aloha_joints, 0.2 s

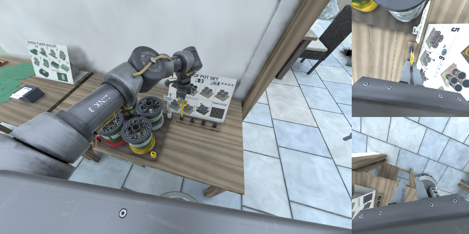R joints 113 9 103 102 69 20 44, 411 -579 341, 0 0 -100, -91 -42 0, 26. L joints 91 -14 -131 34 -66 34 46, 654 48 201, 0 0 -100, 99 -14 0, 4. Torso joints 825. Base. Camera 124 10 752, 60 9 -80, 14 -99 0
[1.592, -0.237, -2.278, 0.588, -1.146, 0.592, 0.807, 0.04, 1.980, 0.151, 1.797, 1.772, 1.205, 0.342, 0.767, 0.23, 0.825, 0.000, 0.000, 0.000]

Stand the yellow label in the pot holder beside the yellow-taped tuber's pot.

[1.591, -0.233, -2.274, 0.591, -1.144, 0.586, 0.808, 0.00, 1.980, 0.150, 1.797, 1.773, 1.205, 0.342, 0.767, 0.23, 0.825, 0.000, 0.000, 0.000]
